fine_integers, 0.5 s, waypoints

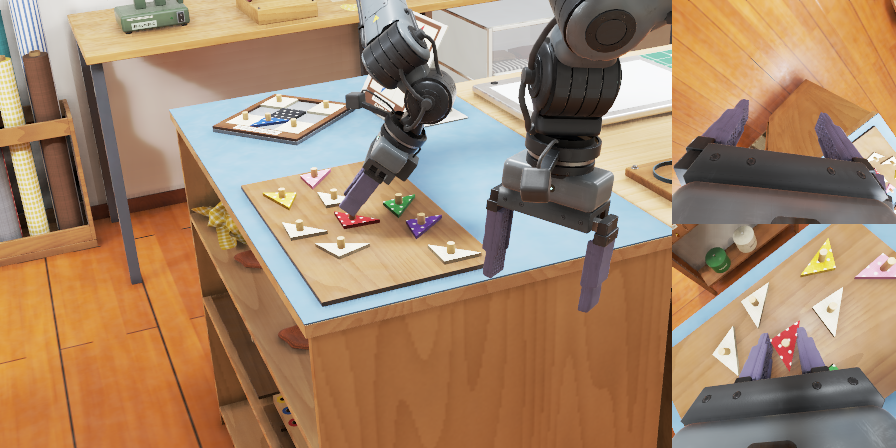R 401 -96 48, 54 -28 -80, -47 -88 0, 36. L 387 455 179, 13 -2 -99, 55 -83 9, 94. Base. Camera 815 1188 653, -26 -86 -43, -95 32 -7
40146,-9579,4810,27567,-6864,9304,3649,38746,45505,17938,29428,9012,1762,9400,0,0,0

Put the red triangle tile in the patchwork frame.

40759,-9913,3808,27600,-6855,9267,3649,38742,45518,17948,29424,9010,1759,9400,-7,-8,4
